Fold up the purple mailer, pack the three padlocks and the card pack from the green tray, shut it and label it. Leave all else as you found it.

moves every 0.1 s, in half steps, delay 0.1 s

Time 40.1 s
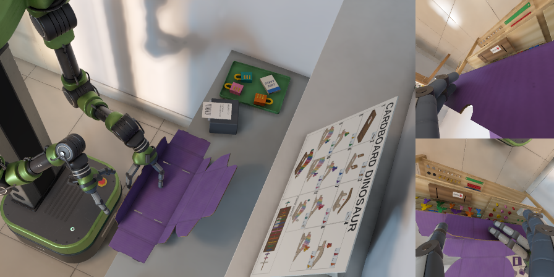C559 R426905442544590507497494600126t500424646i512574647m488574647e329900450 L457916453500574432594523526096t500558645i512447647m488442647e387900546

R529520492510490503500 Lt500498501
R535496470513484505500 Li500499499m500502500
R539488465516480506500
R543484471516478506500 Lt500499500
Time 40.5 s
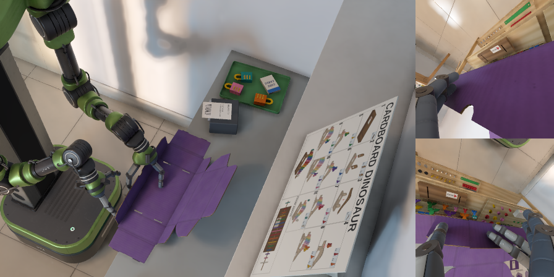C559 R432909441541590515491488599126t500425646i512574647m488574647e332900451 L457916452501573432594523526096t500558645i512447647m488442647e387900546

R545484480518474504500 Li500499500m500501500
R545482490520472503500 Lt500500501i500496500
R543484499521470502500 Lt500500501
R539484509522468504500 Lt500501501i500497500m500499500
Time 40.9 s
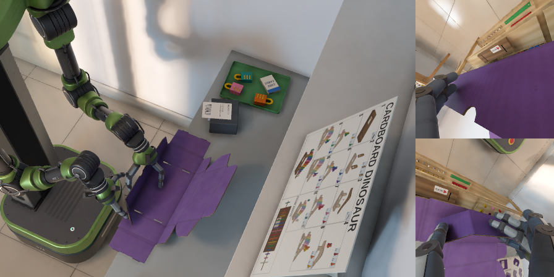C559 R439906438535588531476476594126t500425646i512574647m488574647e344900450 L457916452501573432594524526097t500558645i512444647m488443647e387900546

R533486516525466504500
R526486523525464504500t500500499 Lt500502501
R516488526527462503500
R506492533526464501500
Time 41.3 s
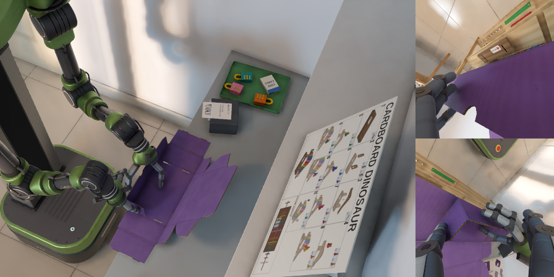C559 R445903442524583551458462582126t500425645i512574647m488574647e354899447 L457915452501573432594524526099t500558645i512443647m488442647e387900546

R498496538524470500500
R492500540520478500500
R485502538517482500500t500501501 Lt500502500
R487504529
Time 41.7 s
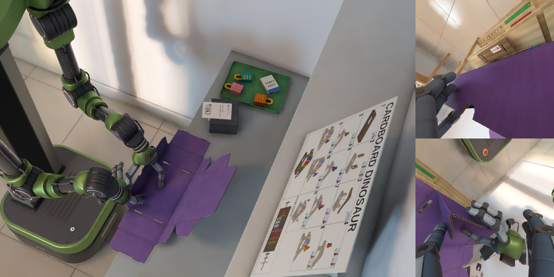C559 R444902449513575565444451567126t500424644i512574647m488574647e358898445 L457915452501573432594523526099t500558646i512443647m488442647e387900546

R492504516506494501500 Lt500503500
R503502493503498500500
R512500465
R512500442t500501501 Lm500501500
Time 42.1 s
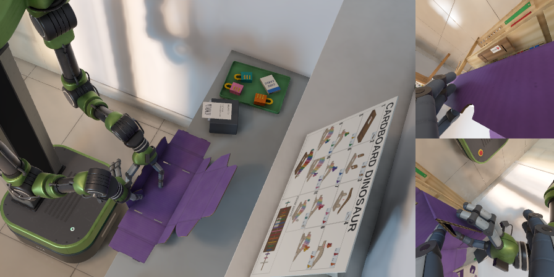C559 R442902451510572568442449563126t500425645i512574647m488574647e356898445 L457915452501573432594523526099t500559645i512443647m488442647e387900546

R503500432t500501501 Lt500503501
R495502437
R489502454
R486504466
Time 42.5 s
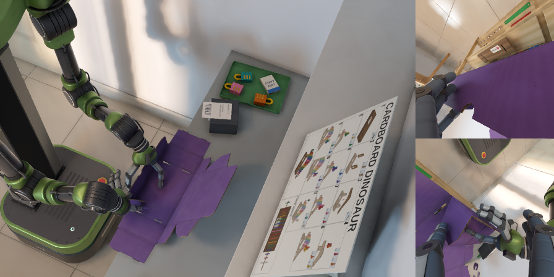C559 R442902439510572569442448563126t500425646i512574647m488574647e359897441 L457915452501574432594523526099t500559646i512443647m488442647e387900546

R484506474t500500499
R488504479
Lt500504500
R499502496t500499500
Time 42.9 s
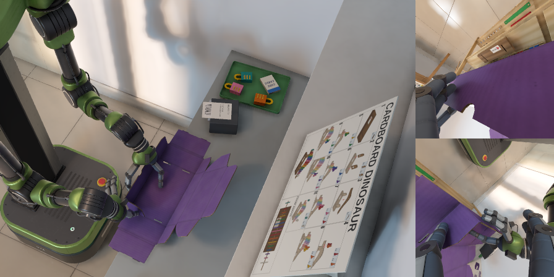C559 R440903435510572569442448563126t500426645i512574647m488574647e358898441 L457915452501574432594523526099t500559646i512443647m488442647e387900546

Lt500504499
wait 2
Lm500501500
hold
R503502498
hold
R503502498
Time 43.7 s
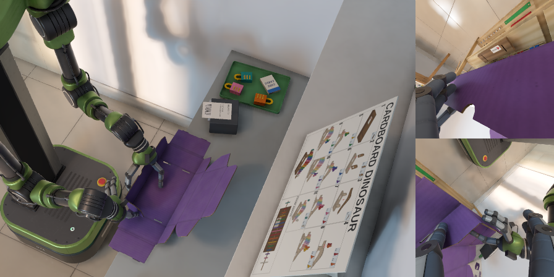C559 R440903435510572568442448563126t500425645i512574647m488574647e358898441 L457915452501573432594523526100t500559645i512443647m488442647e387900546

hold
hold
R493504493
R487504482
R496498449501498502500
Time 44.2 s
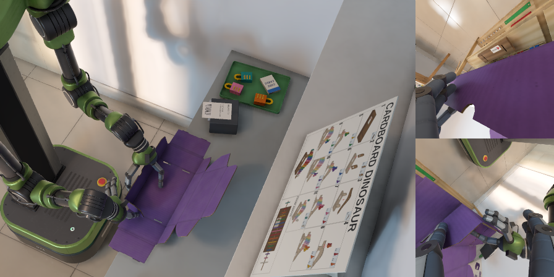C559 R440903434510572568442449563126t500425645i512574647m488574647e358898441 L457915452501573432594523526100t500559645i512443647m488442647e387900546

R512488417503498505500
R533486402504496509500
R547490405507496513500
R568498417508496519500 Lt500503501
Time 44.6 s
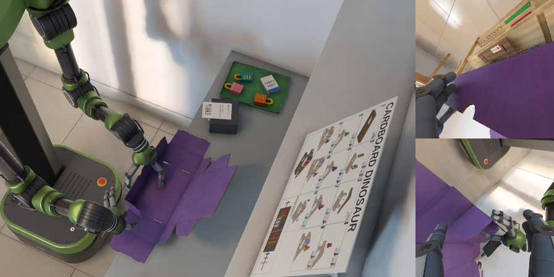C559 R441902422508571570442446561126t500425645i512574647m488574647e364895434 L457915452501573432594523526100t500559645i512443647m488442646e387900546

R584504428509496523500
R594508435509496526500
R597510440510498525500 Lt500504500
R595510451509498523500
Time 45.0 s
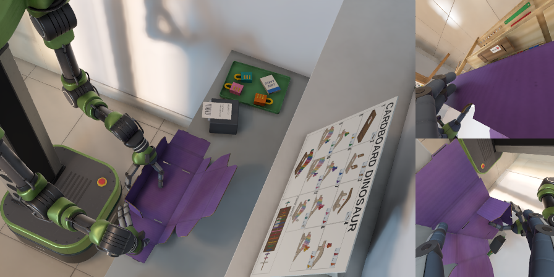C559 R454902408496567574449435556126t500425645i512574647m488574647e381884421 L457915452501574432594523526099t500559646i512443647m488442646e387900547

R588510469508498521500
R575510515
R555508556
R515496558500502500500
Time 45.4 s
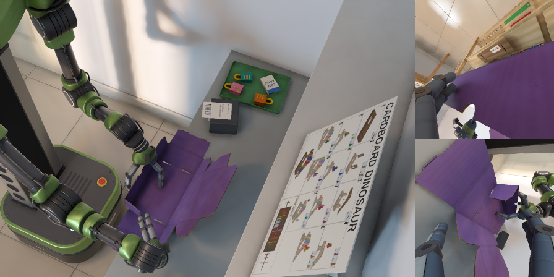C559 R470903402486560578457425550126t500425645i512574647m488574647e398868413 L457915452501574432594523527099t500559646i512443647m488442646e387900547

R480482534500502497500 Lt500505499
R457474519502502496500
R452470519505502497500
R457470529505502497500
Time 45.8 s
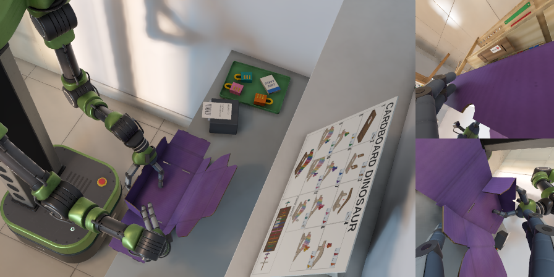C559 R469901410487561578457425551126t500424645i512574647m488574647e396872417 L457915452501574432594523526099t500559646i512443647m488442646e387900547

R464472536505502497500
R474476546505502497500t500501500
R483480552505502497500 Lm500501501
R494484556506502498500t500503501
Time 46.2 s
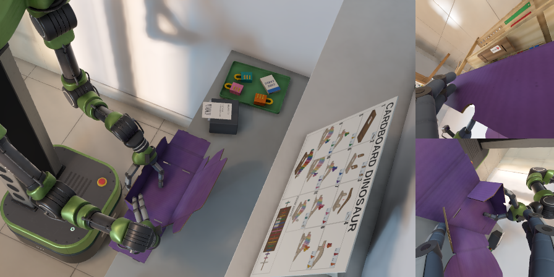C559 R462896416490559580456425550126t500423645i512574647m488574647e390879421 L457915452501574432594523526100t500559645i512443647m488442646e387900546

R504488556
R514496557504502499500
R524502554
R532510548503502500500t500503501
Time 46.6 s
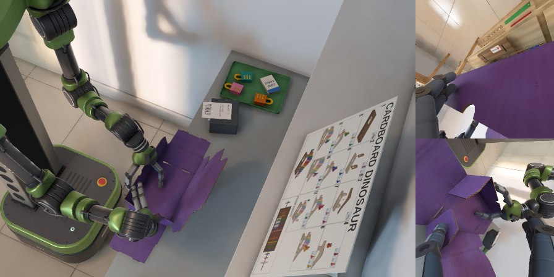C559 R462894426492557582455425548126t500424645i512574647m488574647e388881425 L457915452501573432594523526100t500559645i512443647m488442647e387900546

R539514544 Lm500501500
R540518532503500500500t500502501
R539520524503500500500
R527516513 Lt500505500
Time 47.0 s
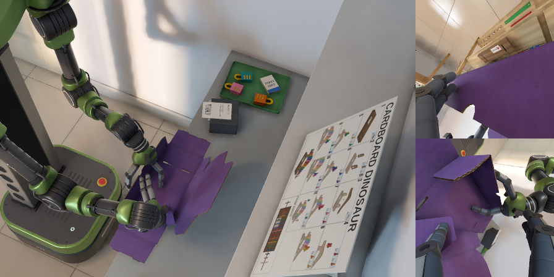C559 R468896435492556582456424548126t500427646i512574647m488574647e391881428 L457915452501573432594523526100t500559645i512443647m488442647e387900546

R508510504t500499500 Lm500501499
R481496491
R459486477
R449484463t500498500
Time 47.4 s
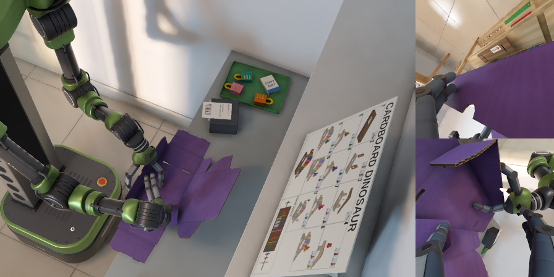C559 R471897436493555583456424547126t500427646i512574647m488574647e391880429 L457915452501573432594523526099t500559646i512443647m488442646e387900546

R452488453
R466494456t500499499
R477500465 Lm500500501
R486506470
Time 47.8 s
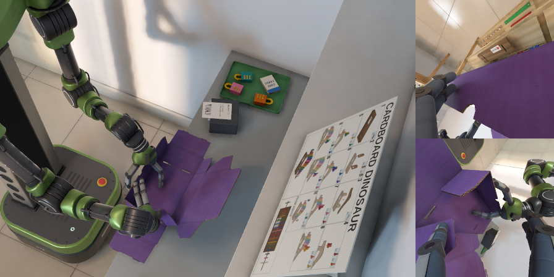C559 R462895428493556583456424548126t500425646i512574647m488574647e387882426 L457915452501574432594523526100t500559646i512443647m488442646e387900546

R490508473
R495510472500500500500
R492510469499504498500t500505500i500496500m500496500 Lm500501500
R475518454489524488500t500513500i500488500m500488500 L498524497500500514500
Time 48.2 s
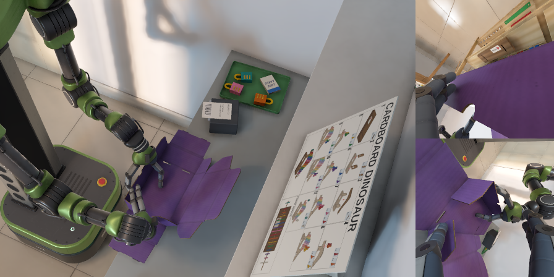C559 R460896423493555583456424547126t500425645i512574647m488574647e386882424 L457915452501573432594523526100t500559646i512443647m488442647e387900546

R450526440478546479500t500512500i500488500m500489500 L498524497502498513500
R432528436477562475500t500511500i500489500m500490500 L498524497503498515500
R425524443485568479500t500511500i500489500m500490500 L498524497502496516500
R429520460507568485500t500512500i500489500m500489500 L498524497502496516500
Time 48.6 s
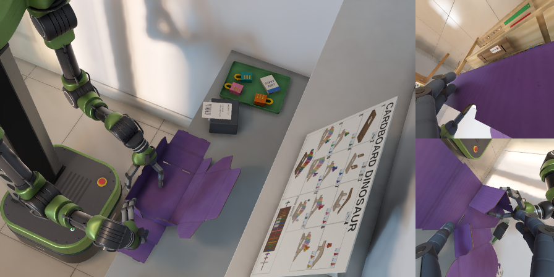C559 R453900413518563576462434564105t500438646i512561647m488561647e373890427 L457915452501574433593523528100t500559646i512443647m488442647e387900546

R433518472527568493500t500511500i500489500m500490500 L499524496502496516500m500501500
R436516482539568496500t500511500i500489500m500490500 L500524497503496515500
R435514488545568497500t500511500i500489500m500489500 L500524497502496516500
R433514492545566497500t500512500i500489500m500489500
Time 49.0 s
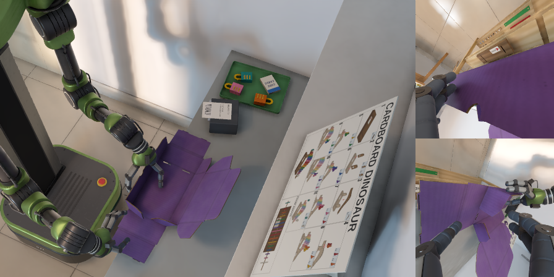C559 R441903407553553566487428568078t500452646i512547647m488549647e353898436 L457915452502575434592524531100t500560646i512443647m488442647e388900545

R433512492545566497500t500512500i500489500m500489500
R434514493545566497500t500505500i500490500m500488500
R438516493544566496500t500505500i500495500m500495500
R448530493540558494500i500496500m500495500
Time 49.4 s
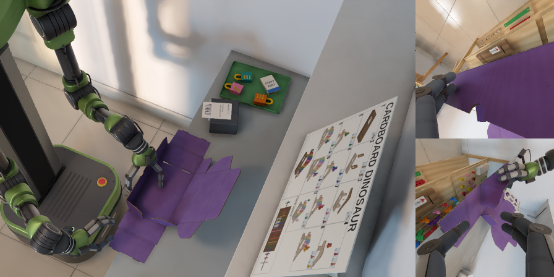C559 R429905405579535550510412546052t500465646i512534647m488535647e339900449 L457915451502575434591525532100t500559646i512443647m488442647e389900544

R458548493535548490500t500506499i500496499m500497499
R477574495526534484500t500502500i500498500 Lt500504500
R493596493516524478500
R503610493513516476500t500499500
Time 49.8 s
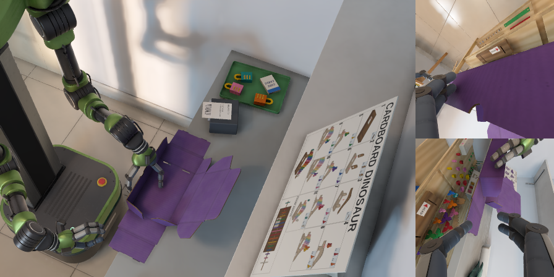C559 R421912403594520529515403520043t500470645i512530647m488530646e330899464 L457915451502575434591525532100t500560646i512443647m488442647e389900544

R505612494510516476500
R514598492509520479500
R526576491512524482500
R542546490517530486500
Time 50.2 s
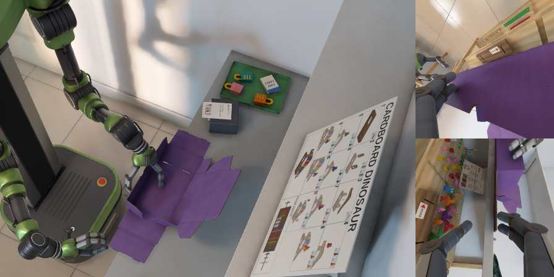C559 R422931402598503519501401512044t500469645i512530647m488530646e328898468 L457915451502575434591525532100t500559646i512443647m488442646e389900544

R552520490519534492500
R540506494514526495500
hold
Lt500503499
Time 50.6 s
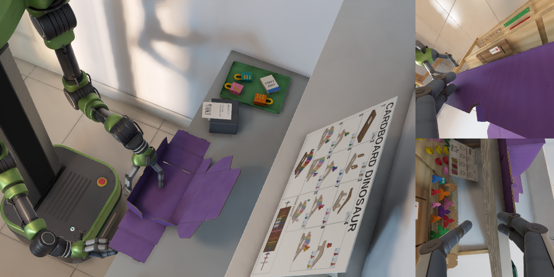C559 R430936399600495500495400503044t500469645i512530647m488530646e326898468 L457915451502575434591525532100t500559646i512443647m488442646e389900544

hold
hold
R504494499 Lm500501501
R504486499
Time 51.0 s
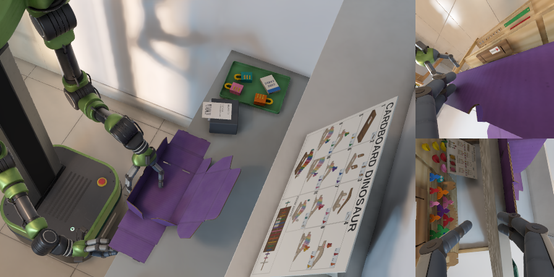C559 R430936399600495499495400502044t500469645i512530647m488530646e326898468 L457915451502575434591525532100t500559645i512443647m488442647e389900544

R504464499
R503442500497498502500 Lt500503501
R504430502495498503500 Lm500502500
R506428505495496503500m500500501
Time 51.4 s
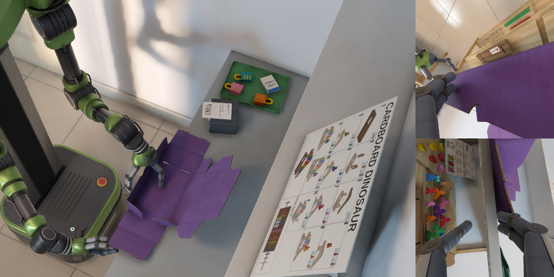C559 R430929399600495500495400503044t500469645i512530647m488530646e325898469 L457915451502575434591525532100t500559645i512443647m488441647e389900544

R509432513498496504500
R513436515495494503500t500497500i500505499m500503500
R518442514481486508500 Lm500502500
R523448508465478513500t500497500i500507500m500503500
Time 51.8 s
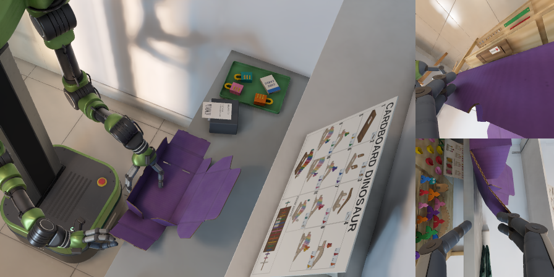C559 R432916402600498503498400507046t500468645i512529646m488531647e323897469 L457915451502575434591525532100t500559646i512443647m488441647e389900544

R526452506454470515500t500495500i500510500m500505500
R533456506452466515500i500509500 Lm500503500
R552464500454456498500t500493500i500512500m500507500
R571472493460444482500t500496500m500504500
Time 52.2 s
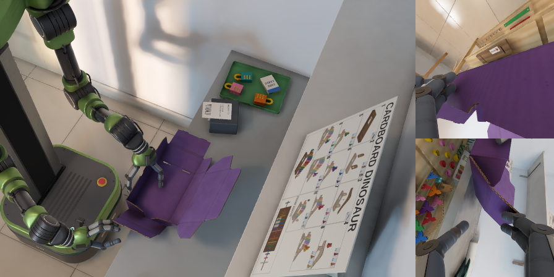C559 R436908403597510521502406534057t500463645i512538646m488536647e327899464 L457915451502575434592525532100t500560646i512443647m488442646e389900544

R586476490463434470500t500492500i500513500m500508500 Lt500502500
R592476491464432467500t500496500i500509500m500505500
R594476497465430468500t500489500i500515499m500512500
R592478501467430472500t500495500i500508499m500505500
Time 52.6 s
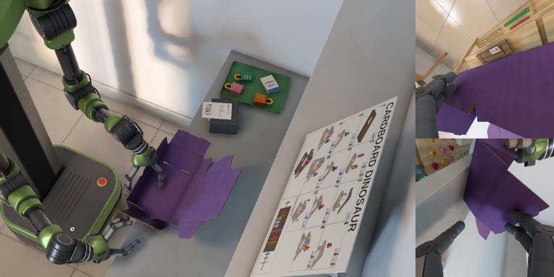C559 R451903403583502556469419549074t500456645i512550646m488543647e341900447 L457915451502576434591525532100t500559645i512443647m488442646e389900544

R590478505471432477500t500489500i500513499m500511500 Lm500503501
R585480508472436481500t500495500i500507500m500505500
R571484513477446482500t500488500i500513499m500512500
R557488518484456484500t500495500i500504500m500506500
